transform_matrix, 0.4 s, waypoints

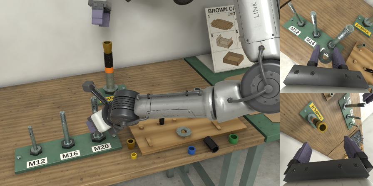R 480 -1 301, -8 41 -91, -25 87 41, 94. L 312 346 132, 69 -27 -67, -36 -93 0, 36. Base. Camera -68 915 672, 33 -77 -55, -92 -39 -1
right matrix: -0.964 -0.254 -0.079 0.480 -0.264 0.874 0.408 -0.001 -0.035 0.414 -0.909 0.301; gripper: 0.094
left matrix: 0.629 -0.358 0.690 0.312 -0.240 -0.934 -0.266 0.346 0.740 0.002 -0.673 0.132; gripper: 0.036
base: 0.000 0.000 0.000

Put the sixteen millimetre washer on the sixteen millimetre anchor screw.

left matrix: 0.623 -0.359 0.695 0.432 -0.243 -0.933 -0.265 0.355 0.744 -0.004 -0.668 0.172; gripper: 0.028
